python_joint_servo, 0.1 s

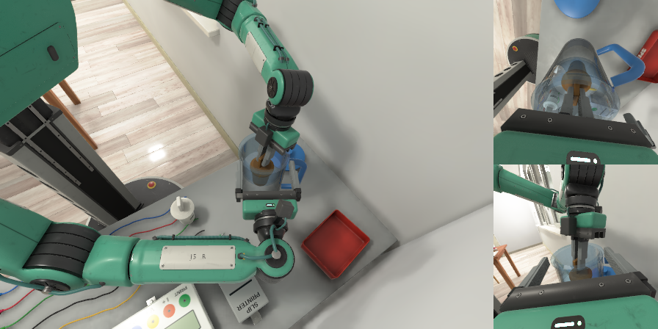R joints 37 -4 -28 54 -77 91 -91, 579 129 1027, -43 90 -1, 90 43 0, 110. L joints 51 41 -62 99 75 -87 -63, 556 178 980, -10 -24 -97, 92 -40 0, 10. Torso joints 798. Base. Camera 655 -168 1507, -21 50 -84, 91 41 2
right.servo_j([0.654, -0.074, -0.483, 0.949, -1.352, 1.580, -1.581])
right.gripper.move(0.110)
left.servo_j([0.893, 0.712, -1.090, 1.723, 1.312, -1.522, -1.106])
left.gripper.move(0.010)
torso.move(0.798)
base.move(0.000, 0.000, 0.000)

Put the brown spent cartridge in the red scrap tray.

right.servo_j([0.635, -0.094, -0.509, 1.003, -1.395, 1.528, -1.543])
left.servo_j([0.889, 0.711, -1.091, 1.720, 1.308, -1.517, -1.109])
left.gripper.move(0.000)
